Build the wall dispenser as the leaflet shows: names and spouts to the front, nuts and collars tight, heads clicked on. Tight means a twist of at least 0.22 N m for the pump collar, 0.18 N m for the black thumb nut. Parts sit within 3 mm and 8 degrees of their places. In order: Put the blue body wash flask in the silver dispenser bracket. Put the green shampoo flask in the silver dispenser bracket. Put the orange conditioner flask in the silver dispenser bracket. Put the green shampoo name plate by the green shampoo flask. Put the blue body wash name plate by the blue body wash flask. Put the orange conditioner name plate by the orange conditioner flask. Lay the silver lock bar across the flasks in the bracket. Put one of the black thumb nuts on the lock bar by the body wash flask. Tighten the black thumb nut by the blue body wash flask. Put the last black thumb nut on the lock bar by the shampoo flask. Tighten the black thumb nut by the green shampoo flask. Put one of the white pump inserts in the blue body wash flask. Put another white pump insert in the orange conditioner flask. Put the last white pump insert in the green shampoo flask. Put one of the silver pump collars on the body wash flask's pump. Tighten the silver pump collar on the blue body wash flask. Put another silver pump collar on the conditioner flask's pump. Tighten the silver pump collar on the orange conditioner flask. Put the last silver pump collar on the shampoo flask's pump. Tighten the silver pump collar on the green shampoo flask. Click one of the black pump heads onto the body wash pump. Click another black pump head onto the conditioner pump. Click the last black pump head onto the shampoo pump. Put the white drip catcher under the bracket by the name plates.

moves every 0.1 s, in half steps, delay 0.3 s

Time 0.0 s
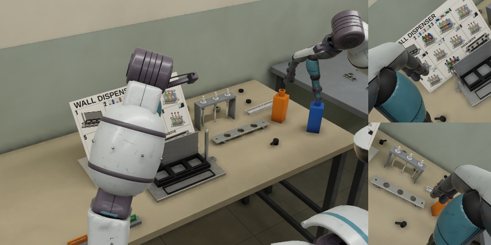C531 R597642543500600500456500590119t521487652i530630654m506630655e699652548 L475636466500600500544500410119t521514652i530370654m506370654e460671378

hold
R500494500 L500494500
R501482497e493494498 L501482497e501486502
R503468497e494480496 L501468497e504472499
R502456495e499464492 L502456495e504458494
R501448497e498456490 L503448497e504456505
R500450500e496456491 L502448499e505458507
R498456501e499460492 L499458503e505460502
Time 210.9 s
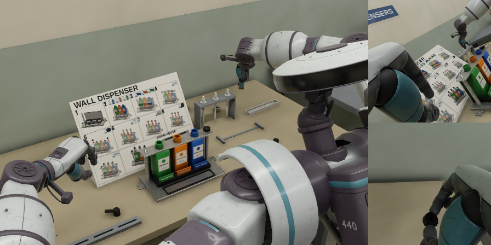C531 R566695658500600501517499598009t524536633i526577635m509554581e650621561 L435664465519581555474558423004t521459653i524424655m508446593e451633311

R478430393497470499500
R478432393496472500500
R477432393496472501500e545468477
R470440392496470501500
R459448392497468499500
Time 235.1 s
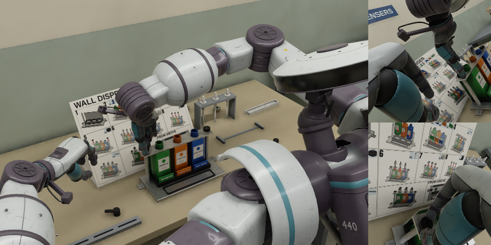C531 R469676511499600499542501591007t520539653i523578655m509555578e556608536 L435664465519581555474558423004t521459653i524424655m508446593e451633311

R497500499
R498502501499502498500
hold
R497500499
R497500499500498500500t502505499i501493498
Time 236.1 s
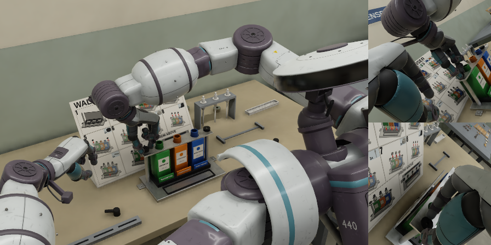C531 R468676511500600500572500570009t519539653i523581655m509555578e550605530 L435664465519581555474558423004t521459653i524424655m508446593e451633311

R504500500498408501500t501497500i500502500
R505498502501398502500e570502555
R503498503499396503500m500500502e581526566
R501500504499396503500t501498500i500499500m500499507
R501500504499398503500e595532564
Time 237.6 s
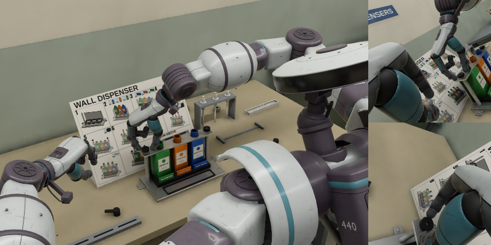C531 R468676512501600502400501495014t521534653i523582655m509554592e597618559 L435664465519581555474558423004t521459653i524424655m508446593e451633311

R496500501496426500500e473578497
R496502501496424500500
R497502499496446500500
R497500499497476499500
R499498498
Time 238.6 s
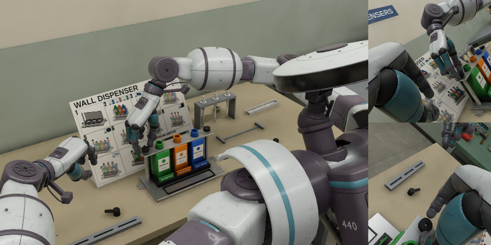C531 R467676512500600500428500431014t521534653i523582655m509554593e590638558 L435664465519581555474558423004t521459653i524424655m508446593e451633311

R503500501500536500500t501505500i501494500e522470507
R504500499500560500500t500506500i500498500
R504498499503570501500t500504499i500496499
R504500499501572502500t502507498i501491497m500500497e529438504
R502500499501570502500t502511497i502486496m500499496e513468501
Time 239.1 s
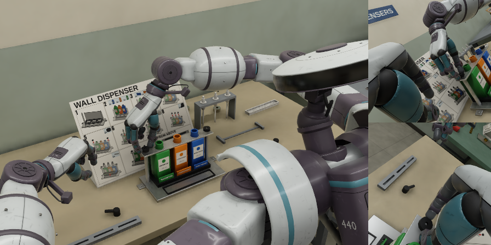C531 R467676512501600500413501451009t521537654i524579656m509554593e594632559 L435664465519581555474558423004t521459653i524424655m508446593e451633311

R503498501501572502500t503512497i502486496e498512501
R504498500501576502500m500500496
R504498499503580501500m500500496
R503498497502586499500m500500496
R502498495502594499500t501511497m500500496e432466474
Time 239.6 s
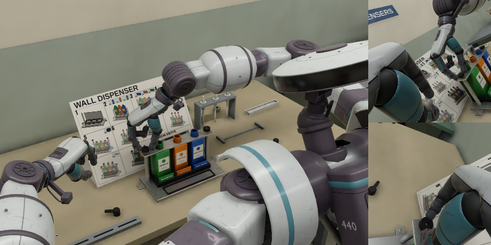C531 R468676512500600499401501516007t521538653i523578655m509554589e596626560 L435664465519581555474558423004t521459653i524424655m508446593e451633311

R502500495502598499500
R502500495504602499500m500500496e402474456
R502500493503604497500e396450445
R499500492502606495500m500501497e397428432
R499500492504606494500e399454431
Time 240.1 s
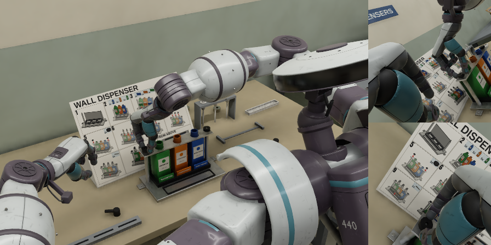C531 R469677512499600498449501586007t521538653i523578655m509554583e579620553 L435664465519581555474558423004t521459653i524424655m508446593e451633311

R498500494504604494500e411468433
R496500495502604495500m500501499e420476436
R494500496502604495500
R494500496503584497500
R496500495501544497500
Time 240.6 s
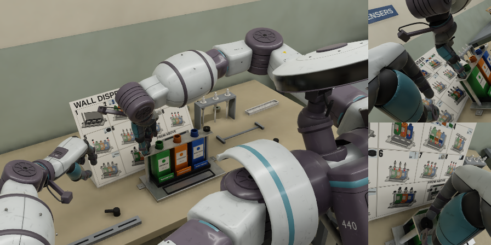C531 R469676511499600499543501590008t520538653i523578655m509555579e556609537 L435664465519582555474558423004t521459653i524424655m508446593e451633311

hold
R497500499
hold
Rt502506499i501493498
R497500499500498500500t500501500i500499500
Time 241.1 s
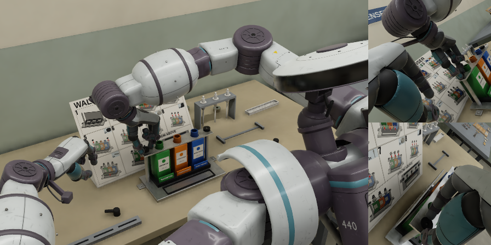C531 R468676511500600500574500567008t520539653i523578655m509556579e549605530 L435664465519581555474558423004t521459653i524424655m508446593e451633311

R497502499500494500500t500499500i500501500e501490497
R499502498500492500500t500499500
R500500500500474500500t500499500
R503502501498436501500t500498500i500500499
R504500500498408501500t501496500i500502500e558494544
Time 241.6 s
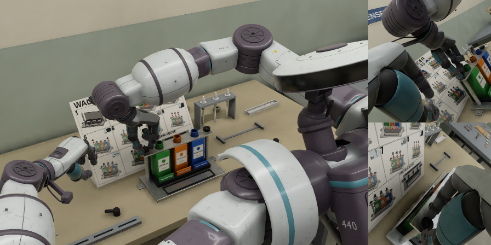C531 R468676511500600500570500571010t519538653i523581656m509556579e550604529 L435664465519581555474558423004t521459653i524424655m508446593e451633311

R504498500499398503500i500503500e570504555
R503498503499396503500t500498500e578514560
R501498504499396503500t500499500m500499502
R501500504499398503500t501500500i500499500m500499507e595532564
R501500504499396503500m500498509
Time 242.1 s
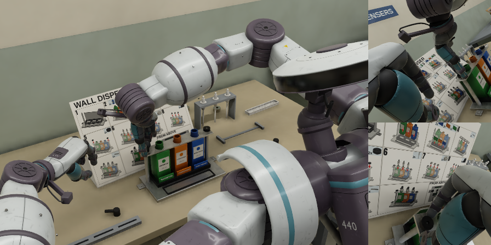C531 R469676511501600500500500600015t520534653i523584655m509556579e564603540 L435664465519581555474558423004t521459653i524424655m508446593e451633311

R500500504497398503500m500499509
R500498504497402503500m500500503e594534545
R499498503497406503500m499500503
R497500503497414503500m499500503
R495502504496422501500e546538521
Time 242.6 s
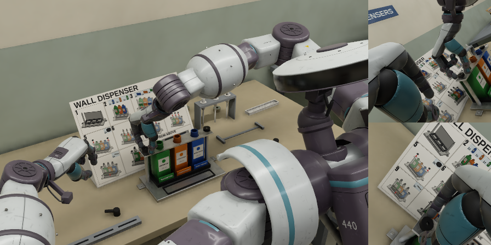C531 R469677512502600501419501558014t521534653i523583655m509554589e587611554 L435664465519581555474558423004t521459653i524424655m508446593e451633310

R497500503496426501500m500501502
R496500501496430501500
R496502501496430500500
R496498501496428500500e486572503
R496500501496426500500
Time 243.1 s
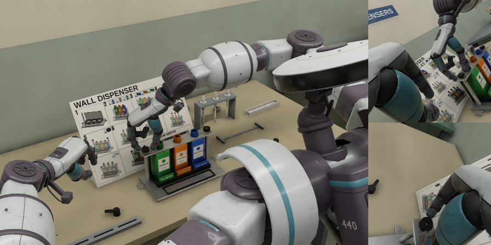C531 R468676512500600502401501489014t521534653i523583655m508554592e597621559 L435664465519581555474558423004t521459653i524424655m508446593e451633311

R496502501496426500500
R497500499496446500500
R497500499497476499500
R499498498499494498500
hold
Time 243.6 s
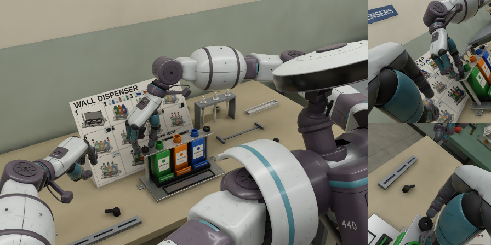C531 R467676512499600500426500433014t521534653i523583655m508554593e591637558 L435664465519581555474558423004t521459653i524424655m508446593e451633311

hold
hold
R500502500500504500500t500502500i500496499
R500500500500512500500t501505500i501493500
R503500501500536500500
R503500501502560499500t500504500i500498500e536450510
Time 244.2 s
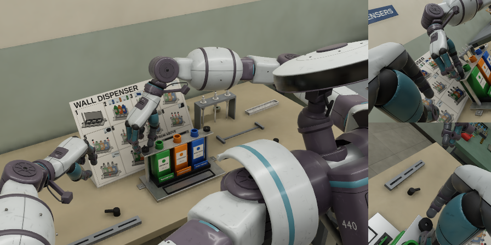C531 R467676512500600500427500432013t521534653i523582655m508554593e590637558 L435664465519581555474558423004t521459653i524424655m508446593e451633311

R504500499502570499500i500496498
R504498499501572502500t502507498i501491497m500500496
R504498499501570502500t503510497i502487496e511468500
R504498499501572502500m500500496e497504499
R504498499501576502500t503510498i502487497m500500496
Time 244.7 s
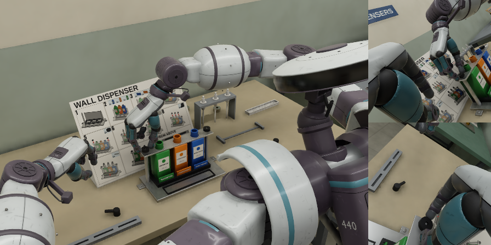C531 R467676512501600500405501470009t520538653i523579655m508554593e597626560 L435664465519581555474558423004t521459653i524424655m508446593e451633311

R503498497503580501500m500500496
R504498494503584501500m500500496
R502498493503592501500t502510497m500500496
R502500493502600499500e411466463
R502500493503604497500m500500496
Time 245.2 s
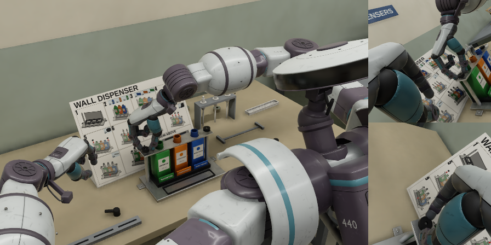C531 R469677512501600499408501538007t521539653i523578655m509555586e592623558 L435664465519581555474558423004t521459653i524424655m508446593e451632311

R499500492503604497500e396452445
R499500492503604497500e400430433
R497500493505604496500m500501498e402454433
R495500493502604495500e409476434
R494500496500604496500e418482437
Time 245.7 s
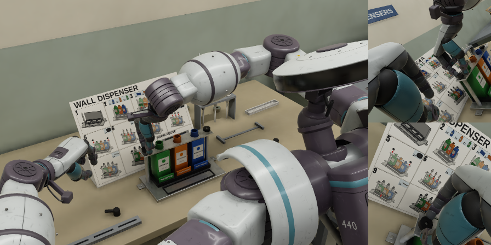C531 R469677512499600498476502597007t520539653i523578655m509555580e569613546 L435664465519581555474558423004t521459653i524424655m508446593e451633311

R494502496502604495500
R492500497502584495500
R495500498500544496500
R496500500499514498500
Rt505509498
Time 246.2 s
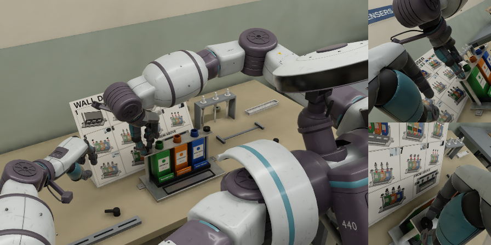C531 R468677511499600500566500575007t519539652i523578655m509556579e550606531 L435664465519581555474558423004t521459653i524424655m508446593e451633311

hold
R498500501
hold
hold
hold
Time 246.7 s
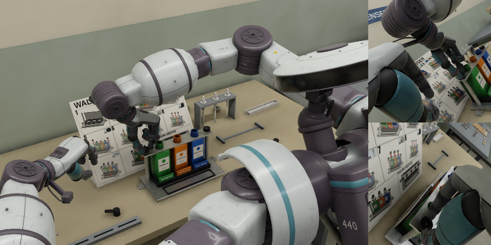C531 R468676511500600500574500567007t520539653i523578655m509556579e549605530 L435664465519581555474558423004t521459653i524424655m508446593e451633311

R498502501500498500500t502506499i501492498
R496502500500494500500t500502500i500498500
R496500500500492500500t500499500i500501500
R498502501500486500500
R501502502498452501500i500500499e524476512
R503502501498416501500t501499500
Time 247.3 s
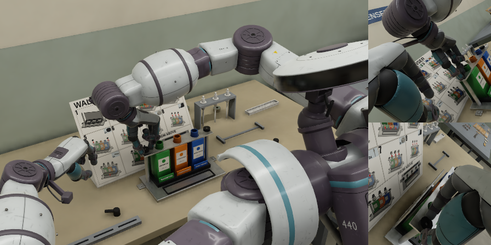C531 R468676511500600500572500569009t520539653i523580656m509556579e549605530 L435664465519581555474558423004t521459653i524424655m508446593e451633311

R504500500499400503500t500497500i500502500e562500549
R504500500499398503500t500496500e575522563
R501502504499396503500t500498500i500502500e584524564
R501500504499396503500e593530565
R501500502499396503500t500501500m500500501
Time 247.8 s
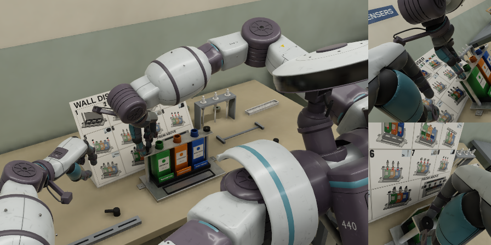C531 R469677511501600500518500598013t520536653i523582655m509556579e562603539 L435664465519581555474558423004t521459653i524424655m508446593e451633310

R500498504499396503500t501500500m500499506
R500498504496400501500i500499499m500498509
R500498504496404501500m500498509e586538540
R498500505497412503500i500499500m500501505
R497500503496420501500t500499500m500501504e554536524 Le500498500
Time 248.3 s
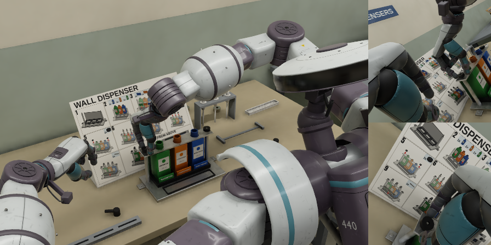C531 R469677511502600501429500571014t521535653i523584655m509555582e585611554 L435664465519581555474558423004t521459653i524424655m508446593e451633310

R496500501494424502500m500500503
R496500501494426502500m500500503
R497500503496428501500m500500502
R496500501496430500500
R496502501496428500500e480554499
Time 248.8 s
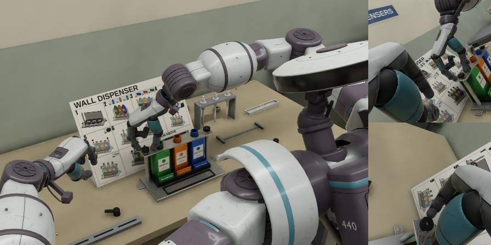C531 R468676512501600501400501501014t521534653i523583655m509554591e597620559 L435664465519581555474558423004t521459653i524424655m508446593e451633311

R496502500497426499500
R496500500497434499500
R497500499496462500500
hold
hold
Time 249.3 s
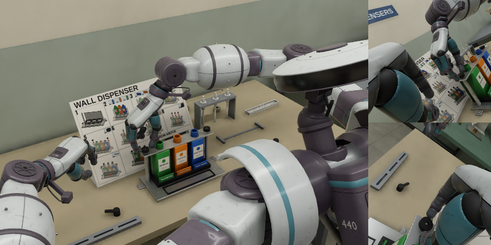C531 R467676512500600501421501439014t521534653i523583655m509554592e591634559 L435664465519581555474558423004t521459653i524424655m508446593e451632311

hold
hold
R500500500502504499500i500499500
R500500500502512499500t500503501i500495500
R502500499502536499500i500494500
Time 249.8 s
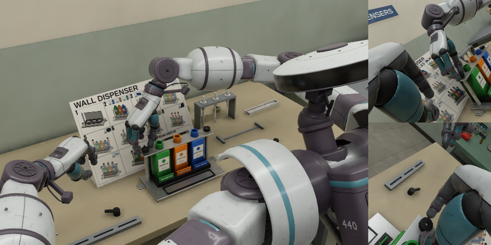C531 R467676512500600500427500431014t521534653i523583655m509554592e590636558 L435664465519581555474558423004t521459653i524424655m508446593e451632311

R504500499502558499500t500504500i501494500e538448509
R504498499501570502500t500501500i500498500
R504500500501572502500t501505498i501494498m500500499e526432501
R503500501501570502500t501509498i501489497m500500496e513462499
R503498501501570502500t501512497i502486496e498508501
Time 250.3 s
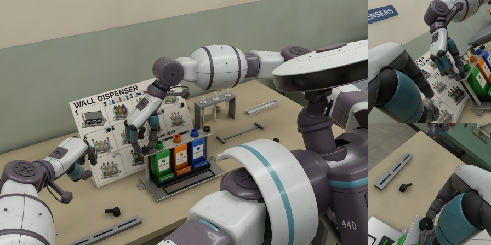C531 R467676512501600501410501457010t521536654i523579656m509554592e596626560 L435664465519581555474558423004t521459653i524424655m508446593e451633311

R504498500501574502500m500500496
R504498500503578501500m500500496
R504498499504582500500i502487496m500500496
R505500496503592501500m500500496
R505500496502598499500e418466465
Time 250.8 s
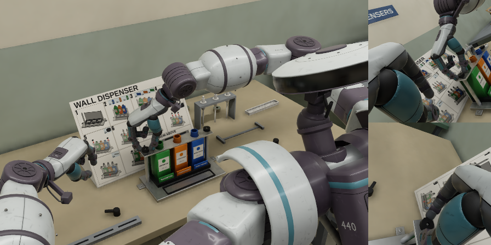C531 R468677512501600499403501523008t521538653i523578655m509554588e594621559 L435664465519581555474558423004t521459653i524424655m508446593e451633311

R502500495504602499500t501509497m500500496
R502500493503604497500e396470445
R502500493503604497500m500500497e399450436
R500500494505604496500t501509498m500501498e400466433
R500500494502606495500e408492439
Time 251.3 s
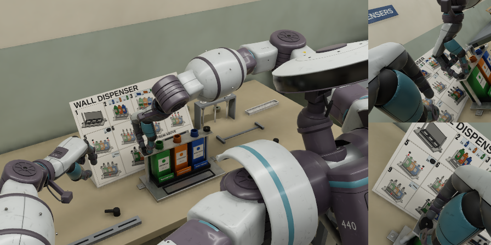C531 R469677512499600498465501593007t521539653i523579655m509555581e574615549 L435664465519581555474558423004t521459653i524424655m508446593e451633311

R498500494502606495500e420494441
R496502495502604495500
R495500493502586495500
R496500495501548497500
hold
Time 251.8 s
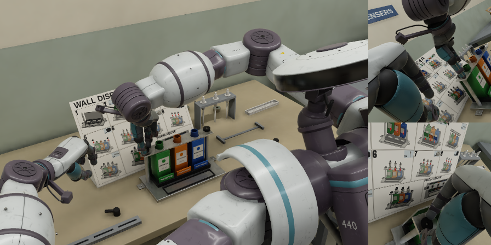C531 R469677511499600500550501587008t520538653i523578655m509556579e553608534 L435664465519582555474558423004t521459653i524424655m508446593e451633311

R499500498499502498500
hold
Rt504508499i502488497m500500499
Rt502504499i501493498
R499500498500496500500t500501500i500499500m500500501
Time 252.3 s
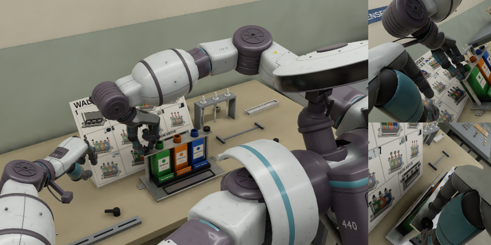C531 R468676511500600501574499567008t520539653i523578655m509556579e549605529 L435664465519581555474558423004t521459653i524424655m508446593e451633311

R497502499500494500500t499500500i500500499m500500501
R499502498500492500500t499499500i500500499e499494498
R499502498500478500500t500499500i500500499e512484504
R502500499498442501500t500498500
R504500500498410501500t500497499i500501500e554490541
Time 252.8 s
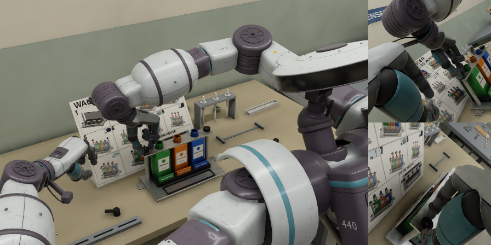C531 R468677511500600501572499569010t520538653i523581655m509556580e549604529 L435664465519581555474558423004t521459653i524424655m508446593e451633311

R505500502498398501500t500498500e568506555
R503500503499396503500t500499500e580518564
R501500504499396503500
R501500504499396503500e595530564
R501498504499396503500m500499503
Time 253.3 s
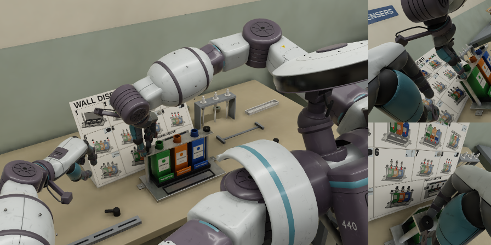C531 R469677511502600500512500599014t520535653i523583655m509556580e563603540 L435664465519581555474558423004t521459653i524424655m508446593e451633310

R500498504496398501500t501499500m500499504
R498498505496402501500e592536546
R498500505496406501500m500500503
R497500503496414501500m500500503e565536531
R497500503494422502500
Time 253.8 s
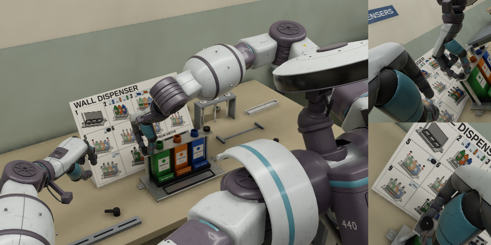C531 R469677511502600501425501566013t520535653i523583655m509555583e586611554 L435664465519581555474558423004t521459653i524424655m508446593e451632310

R497500503494426502500m500500503
R497500503496430501500m500500503e519542512
R496502501496430500500
R496500501496430500500m500500503e486568503
R496500501496426500500
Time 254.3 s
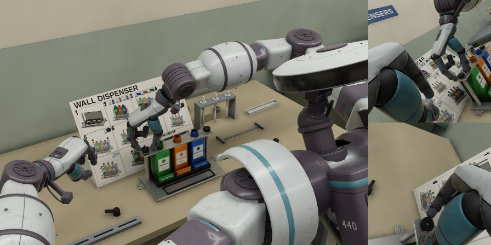C531 R468677512501600502400501496014t521534653i523583655m509554587e597620559 L435664465519581555474558423004t521459653i524424655m508446593e451633311

R496500501496424500500m500500503
R496500500496442500500m499500503
hold
hold
R502498499499500498500
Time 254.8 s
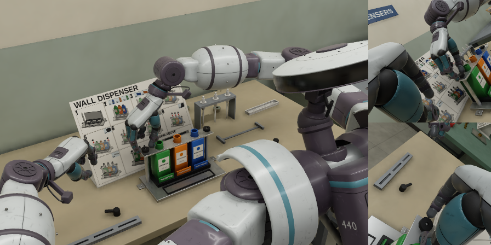C531 R467676512499600501424500436014t521534653i523583655m509554591e591636558 L435664465519581555474558423004t521459653i524424655m508446593e451633311

hold
Rt501499500
R500502500500502500500t501503500i500497500
R501502502500506500500i500496500
R501500502500526500500t500504500i500496500
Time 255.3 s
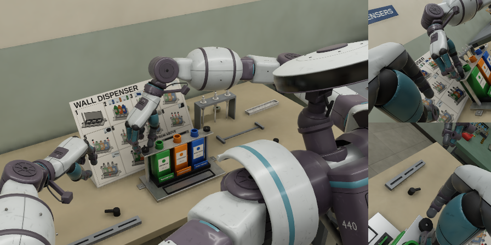C531 R467676512500600500428500431014t521534653i523583655m508554593e590637558 L435664465519581555474558423004t521459653i524424655m508446593e451633311

R503500501500552500500t500503500i500495500
R504500499500568500500t500498500i501495500e535442508
R504500499501572502500t501502500i501496499
R504500499503572501500t501507498i501493497m501500497e520448501
R504500500501574502500t501511497i501489496m501499496e504498500
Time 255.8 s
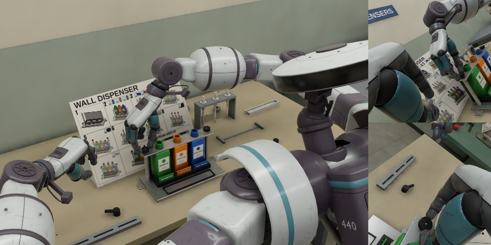C531 R467677512501600500412501453009t521537653i523579655m508554593e595630560 L435664465519581555474558423004t521459653i524424655m508446593e451633311

R504498500501578502500e489512498
R504500500501580502500i502488497m500500496
R504498499503584501500m500500496
R503498497504588499500t501508498m500500496e438466477
R503500497504592499500m500500496
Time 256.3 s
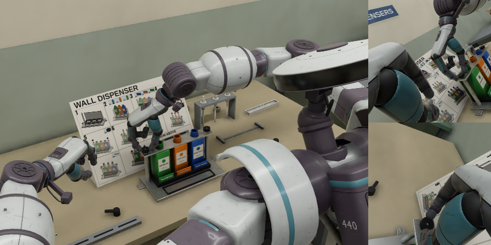C531 R468677512500600499404501527007t521539652i523579655m509553588e595625559 L435664465519581555474558423004t521459653i524424655m508446593e451633311

R503500497504592499500e416472464
R503500497504564499500i501489497m500500496
R503498497504528499500
hold
Ri502488497m500501498
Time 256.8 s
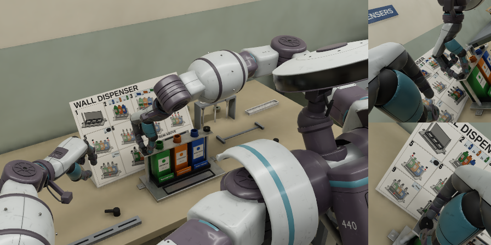C531 R469677512499600499446501584007t521538652i524578655m509554583e578620552 L435664465519581555474558423004t521459653i524424655m508446593e451633311

R502500499500500500500
hold
hold
hold
Ri501489497m500501500
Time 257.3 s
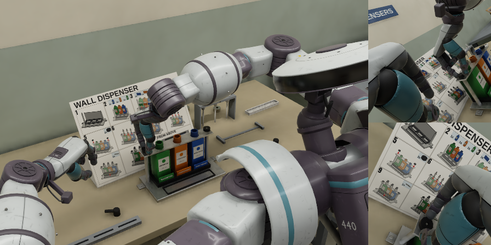C531 R469677512499600500451500587008t522538652i524578655m509555579e577619552 L435664465519581555474558423004t521459653i524424655m508446593e451633311

R501500497499498498500t500504499i500495498
R501500497501494497500t500499500i500501500m500499500
R501500497501492497500m500499500
R502496499500490500500t500499500
R500476500498482501500t500499500i500500499
R501456502500474500500t500498500i500500499
R501446502500472500500t500499500i500502500m500500502e531474509
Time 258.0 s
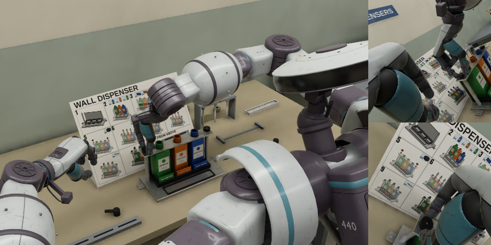C531 R469677511500600500446500584010t521537652i524581655m509554579e578619552 L435664465519581555474558423004t521459653i524424655m508446593e451633311

R501450502500472500500t500498501m500499507
R500468500498482501500i499501501m500499509
Ri499500500m500500508
R498500501t500499500m499501507
R498500501500500500500m499500503
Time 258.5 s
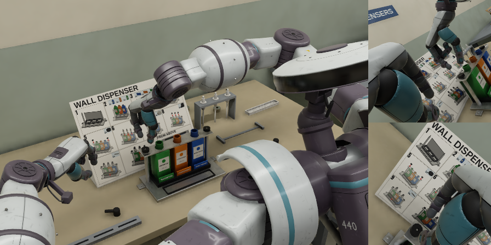C531 R469665511500600500429500570012t521535653i523582655m509553585e585615554 L435664465519581555474558423004t521459653i524424655m508446593e451633311

Ri500501500m500500502
Rt500494501i500507501m500500505
Rt500480503i500522503m499505527
Rt500466502i506536501m498530552
Rt501462498i510536498m497559555
Rt501471495i509524496m501561533
